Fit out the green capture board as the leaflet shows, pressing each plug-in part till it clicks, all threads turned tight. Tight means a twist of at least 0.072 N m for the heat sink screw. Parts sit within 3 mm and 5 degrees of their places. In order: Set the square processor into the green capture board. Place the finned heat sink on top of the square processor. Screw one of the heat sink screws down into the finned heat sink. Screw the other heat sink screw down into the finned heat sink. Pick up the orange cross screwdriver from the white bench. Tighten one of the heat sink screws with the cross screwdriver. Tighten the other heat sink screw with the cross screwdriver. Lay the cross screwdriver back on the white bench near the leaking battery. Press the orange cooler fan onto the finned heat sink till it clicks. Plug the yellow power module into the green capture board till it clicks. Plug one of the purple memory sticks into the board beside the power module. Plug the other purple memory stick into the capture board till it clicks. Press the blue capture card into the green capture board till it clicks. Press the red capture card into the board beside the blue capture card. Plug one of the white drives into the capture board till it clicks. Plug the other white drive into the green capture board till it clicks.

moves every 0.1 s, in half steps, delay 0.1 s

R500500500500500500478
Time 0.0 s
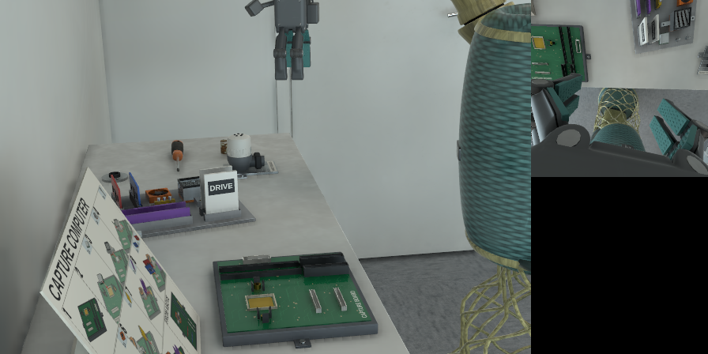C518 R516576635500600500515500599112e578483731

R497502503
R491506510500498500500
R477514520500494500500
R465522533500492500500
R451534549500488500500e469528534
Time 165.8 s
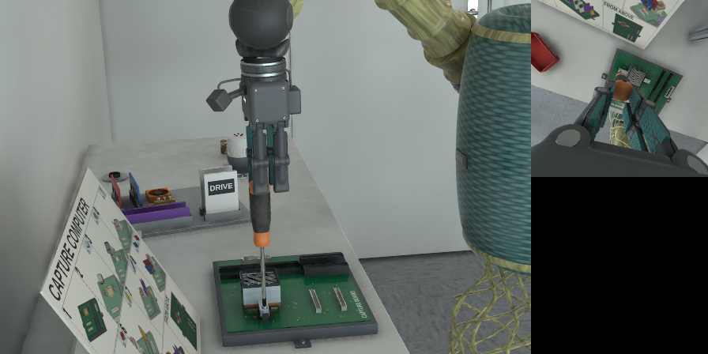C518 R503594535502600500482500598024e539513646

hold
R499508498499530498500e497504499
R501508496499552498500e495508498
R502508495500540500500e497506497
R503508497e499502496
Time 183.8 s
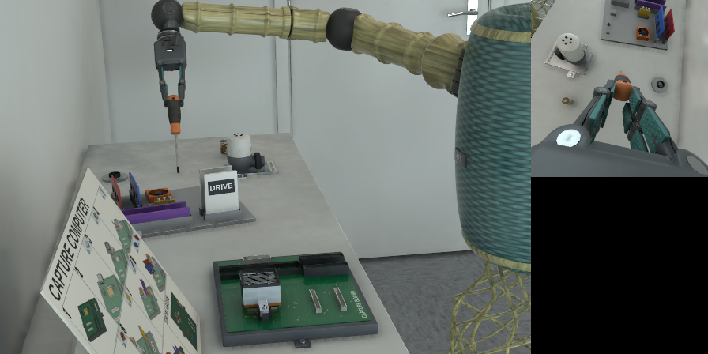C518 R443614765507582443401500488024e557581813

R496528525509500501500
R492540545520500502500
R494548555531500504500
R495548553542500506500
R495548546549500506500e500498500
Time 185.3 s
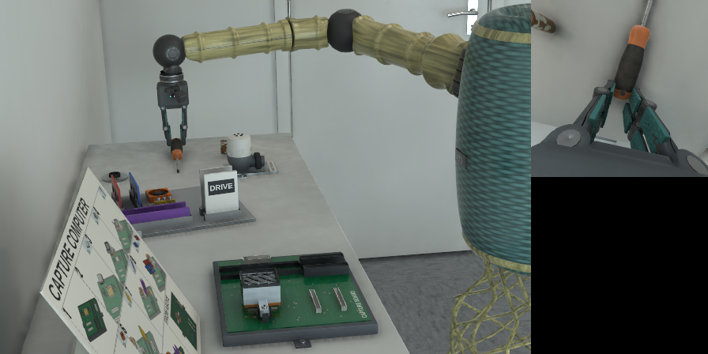C518 R440647786500600500401500488024e557583813

R501504497
hold
hold
R500500500500500500524
hold
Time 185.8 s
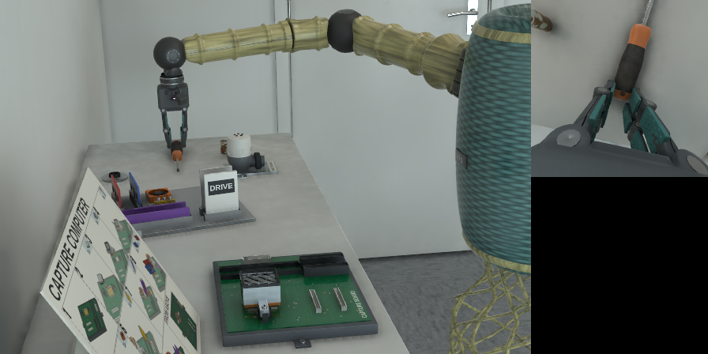C518 R440648786500600500401500488024e557583813

hold
R501498497
hold
hold
hold
hold
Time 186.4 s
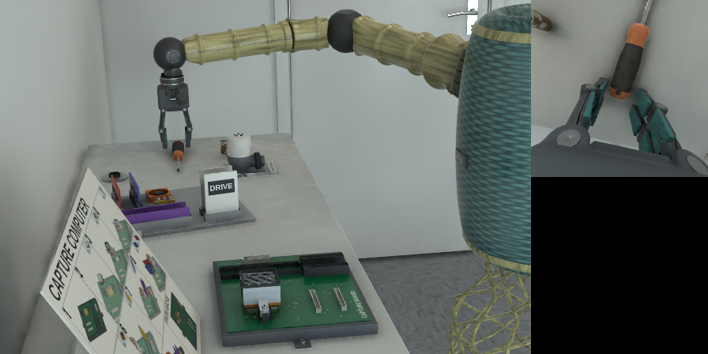C518 R440648786500600500401500488048e557583813

hold
hold
R499498496
hold
R501498497
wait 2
R499484498e503504501
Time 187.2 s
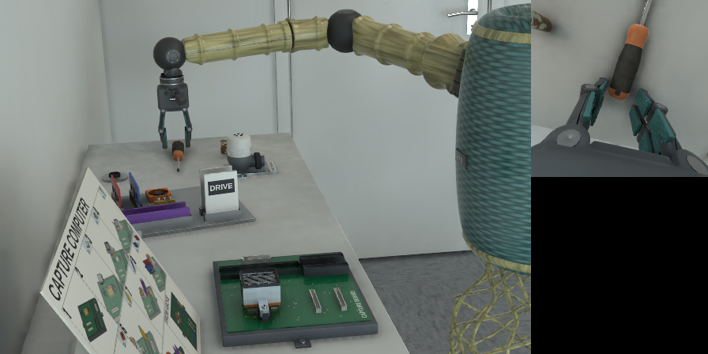C518 R440648786500600500401500488048e557583813

R499468498
R501450497502502499500
R501430491502506499500
R502414470500516500500
R502408444500526500500e487472487
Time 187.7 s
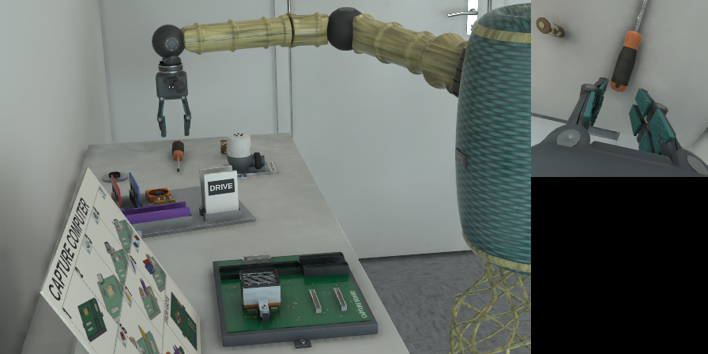C518 R440637785500600500400500490048e557581813

R501418417500532500500e479474482
R502432396500534500518e471474476
R503448385500538500500e465476472
R503462380500542500500e462478469
R503476380500544500500e459480466
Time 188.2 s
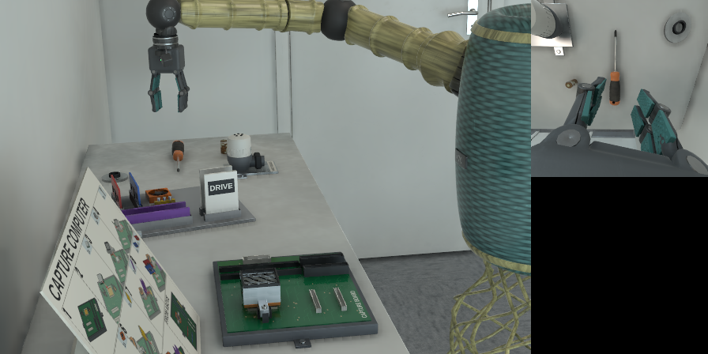C518 R440617763499600500402499520064e551573808

R501486379499544498500
R502494377497546499500
R503498374498546501500e455484456
R504506376500546500500e451488451
R502516377500546500500e449486446
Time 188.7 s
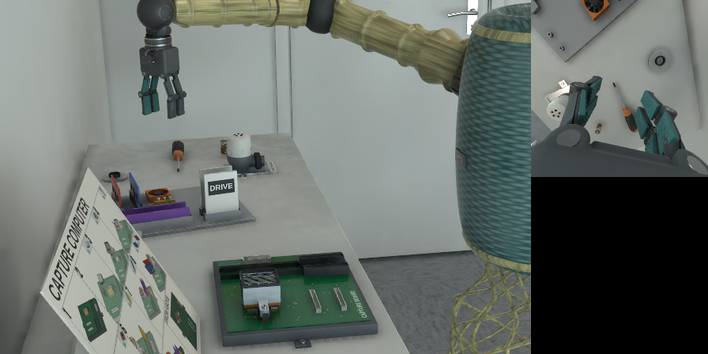C518 R441614729500600500420500559066e539567797

R501526379498544501500e452490447
R502534383498540501500e454496446
R503546393498538501500e457502449
R503556406498534501500e460508452
R502562427498526501500e468512462
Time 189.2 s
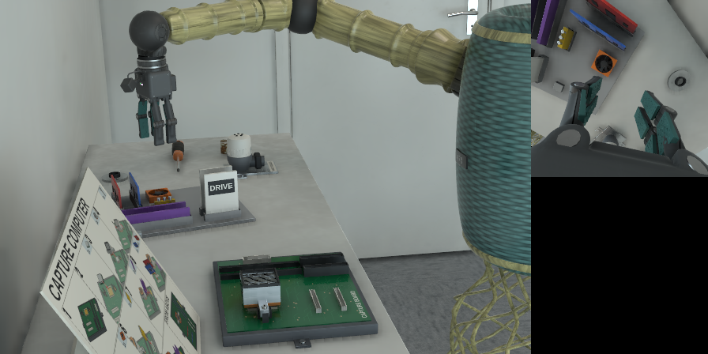C518 R441620700500600500446500584066e525565782

R501562449498520501500e476516472
R500558470500516500500e484520484
R499550485500512500500e489524491
R500534494498506501500e496516499
R501522497498504501500
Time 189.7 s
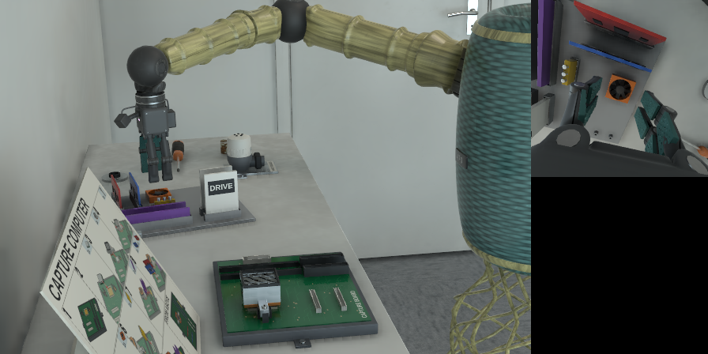C518 R441638684501600500467500594066e518570774

hold
R500502500
hold
hold
hold
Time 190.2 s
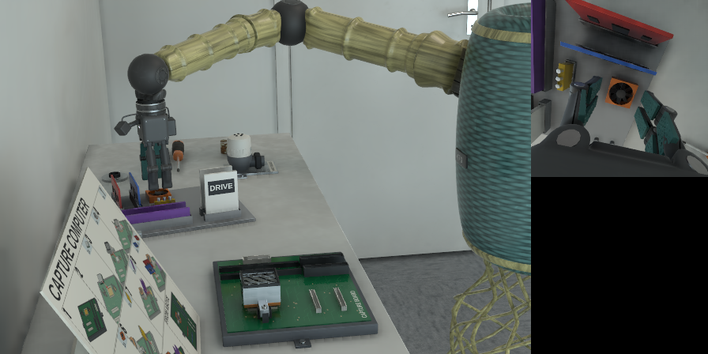C518 R441641684500600499468501595066e518571775

hold
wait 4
R501504502
R501508504
R501508504
R500508500
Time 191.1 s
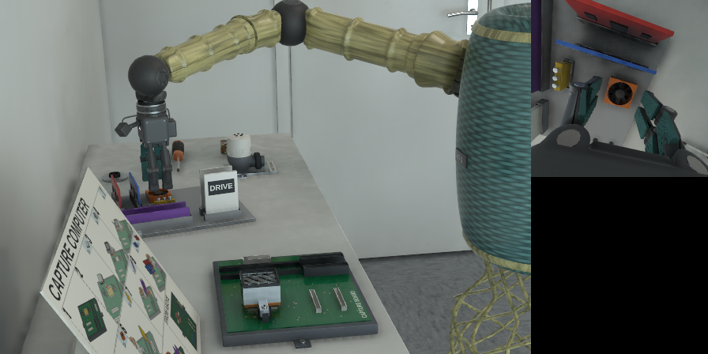C518 R441642685500600499468501595066e519571775

R499518498
R502526499
R502524499
R500516500
R500508500
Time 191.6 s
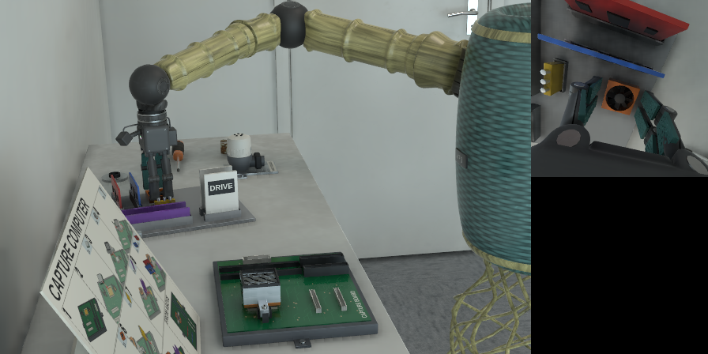C518 R441647685501600499468501595066e518573775

hold
hold
R501498497500498500460
R501498497500498500460e501506502
R500498500500500500460
R500500500500500500460
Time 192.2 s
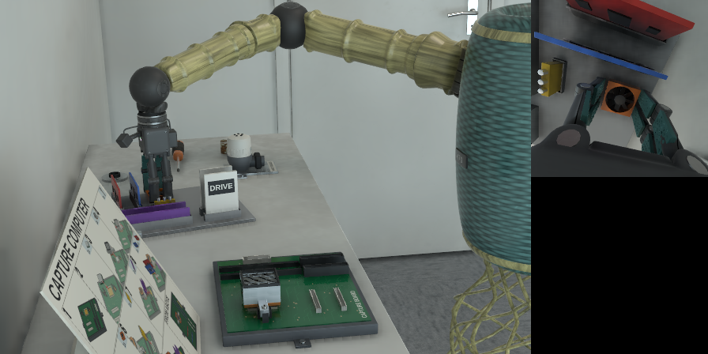C518 R441648685500600499468501595049e518573775

R500500500500500500490
R501500497500500500490
R501500497500500500490
hold
R500500500
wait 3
R500488500
R501474497
